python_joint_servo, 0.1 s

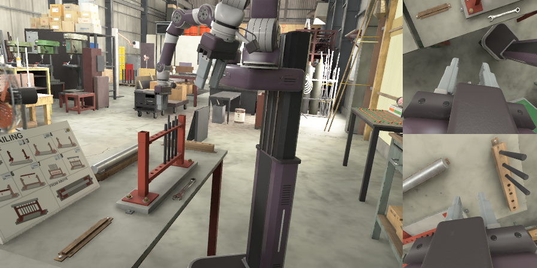R joints 49 45 36 79 1 20 -5, 325 -488 260, 0 1 -100, -71 -70 -1, 32. L joints 55 3 42 97 25 50 -131, 297 400 473, 18 -30 -94, -85 -52 0, 42. Torso joints 961. Base. Camera 490 1165 527, -23 -94 -24, -97 22 5
right.servo_j([0.852, 0.788, 0.624, 1.384, 0.023, 0.348, -0.080])
right.gripper.move(0.032)
left.servo_j([0.958, 0.051, 0.726, 1.688, 0.429, 0.874, -2.287])
left.gripper.move(0.042)
torso.move(0.961)
base.move(0.000, 0.000, 0.000)

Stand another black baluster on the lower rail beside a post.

right.servo_j([0.976, 0.895, 0.557, 1.258, -0.006, 0.431, -0.049])
left.servo_j([0.957, 0.049, 0.726, 1.689, 0.428, 0.873, -2.286])
